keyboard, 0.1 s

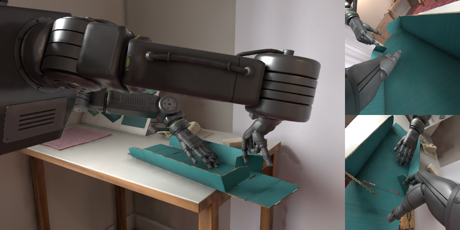R 217 286 777, 9 98 -19, -42 21 88, 57, tips 13 -11 103, 13 81 106, 5 37 62, -8 34 55, -18 33 50. L 57 355 922, 9 100 3, -71 4 70, 25, tips 46 -87 62, 23 -121 80, 4 -129 85, -15 -121 82, -33 -103 72. Base. Camera 1082, 0 20 98, 100 1 0

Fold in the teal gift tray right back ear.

L> x15 middle 0 0 1
